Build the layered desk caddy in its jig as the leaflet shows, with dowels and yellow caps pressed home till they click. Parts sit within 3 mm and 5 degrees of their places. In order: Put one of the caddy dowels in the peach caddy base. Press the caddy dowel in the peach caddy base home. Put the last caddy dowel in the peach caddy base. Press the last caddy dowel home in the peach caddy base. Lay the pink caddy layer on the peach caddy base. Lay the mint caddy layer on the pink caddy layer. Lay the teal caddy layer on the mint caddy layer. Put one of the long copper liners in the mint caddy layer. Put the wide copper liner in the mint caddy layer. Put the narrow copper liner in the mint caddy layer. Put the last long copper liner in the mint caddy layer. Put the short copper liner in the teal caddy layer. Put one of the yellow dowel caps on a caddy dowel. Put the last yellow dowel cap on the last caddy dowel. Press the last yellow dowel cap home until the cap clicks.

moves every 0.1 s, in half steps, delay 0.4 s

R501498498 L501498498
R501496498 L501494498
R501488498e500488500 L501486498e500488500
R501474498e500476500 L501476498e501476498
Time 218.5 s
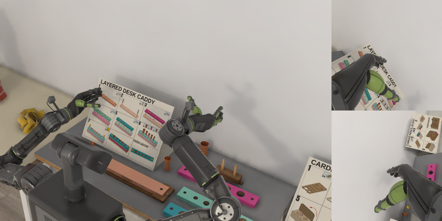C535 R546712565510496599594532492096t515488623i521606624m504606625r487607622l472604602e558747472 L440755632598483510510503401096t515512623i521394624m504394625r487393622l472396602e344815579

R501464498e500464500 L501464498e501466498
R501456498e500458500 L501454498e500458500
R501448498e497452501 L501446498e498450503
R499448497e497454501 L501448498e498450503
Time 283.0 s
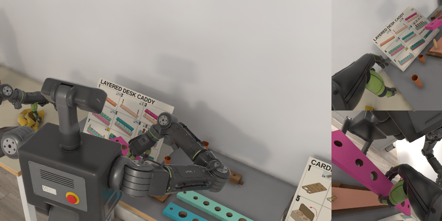C535 R479793579477596516426494433051t515513625i523579625m506579625r490542556l478541551e551764534 L380784641531594515422534447070t515495624i524411625m506410625r490460566l479461559e315757555

R495510504502486501500
R496512503
R498508499
hold
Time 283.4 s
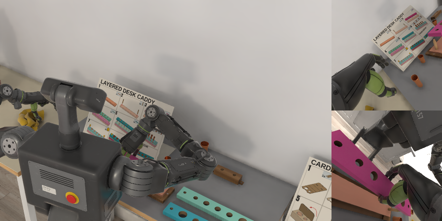C535 R475795582475596511442494419051t515513625i523579625m506579625r490542556l478541551e543764543 L380784640531594515422534447070t515495624i524411625m506410625r490460566l479461559e315757555

R502498497500500500500
hold
hold
hold
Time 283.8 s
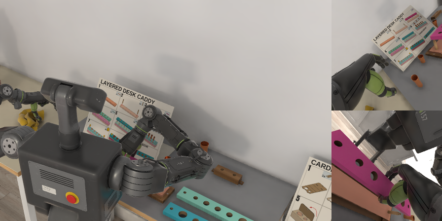C535 R474797583474596511446495416051t515513625i523579625m506579625r490542556l478541551e542765544 L380784640531594515422534447070t515495624i524411625m506410625r490460566l479461559e315757555

hold
R502496497
Re502494501
hold
R502498497
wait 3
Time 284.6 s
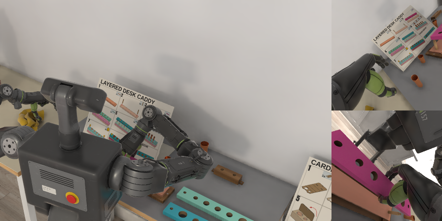C535 R474797583474596511446495416051t515513625i523579625m506579625r490542556l478541551e543764544 L380784641531594515422534447070t515495624i524411625m506410625r490460566l479461559e315757555

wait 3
R505496503
R508498511
R511498517
R513498521
R513500521503500499500
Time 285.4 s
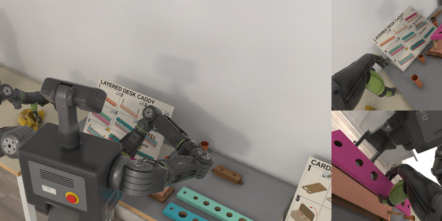C535 R474797583474596511446495416051t515513625i523579625m506579625r490542556l478541551e543764544 L380784640531594515422534447070t515495624i524411625m506410625r490460566l479461559e315757555

R513504518
R509508509
R503512502
R501514498
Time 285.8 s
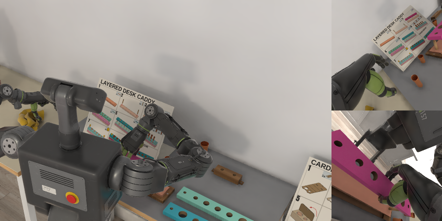C535 R477798587474596511445495416051t515513625i523579625m506579625r490542556l478541551e541763545 L380784641531594515422534447070t515495624i524411625m506410625r490460566l479461559e315757555

R502514497
R502512497t501530493m500487497r500501500
R501512498
R499512497
